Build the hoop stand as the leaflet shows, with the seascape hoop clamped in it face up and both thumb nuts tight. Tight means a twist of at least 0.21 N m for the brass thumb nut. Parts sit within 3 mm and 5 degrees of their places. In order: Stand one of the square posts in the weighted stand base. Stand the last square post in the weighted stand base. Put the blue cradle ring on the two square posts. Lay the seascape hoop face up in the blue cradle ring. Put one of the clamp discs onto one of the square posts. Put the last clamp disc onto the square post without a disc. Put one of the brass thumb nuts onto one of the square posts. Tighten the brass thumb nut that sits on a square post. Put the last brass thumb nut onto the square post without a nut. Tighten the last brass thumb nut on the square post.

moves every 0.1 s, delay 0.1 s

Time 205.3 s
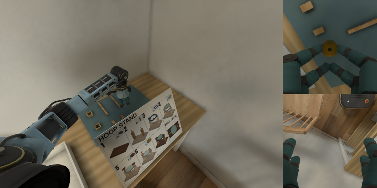C546 R603579257499600500406500535112t519434631i519566631m481566631r481434631e618557190 L472644369500600500472500596020t518518631i519481631m481494627r481506627e424592309 E520546

L476477510500455500500
L476476511500455500500
L476476511500455500500
L476476511500455500500
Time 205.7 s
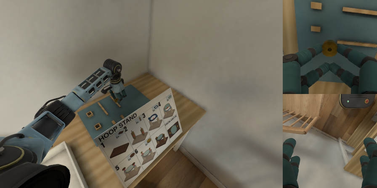C546 R603579257499600500406500535112t519434631i519566631m481566631r481434631e618557190 L463635373500600500424500565020t518518631i519481631m481494627r481506627e422590309 E520546

L476477510500455500500
L475477510500455500500e496489505
L475477510500455500500e494486506
L475477510500455500500e493483508
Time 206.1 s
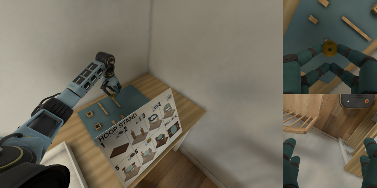C546 R603579257499600500406500535112t519434631i519566631m481566631r481434631e618557190 L455628377500600500402500519020t518518631i519481631m481494627r481506627e421588310 E520546

L476477510500456501500
L476476510500456501500
L477477510500457500500
L478479509500459500500
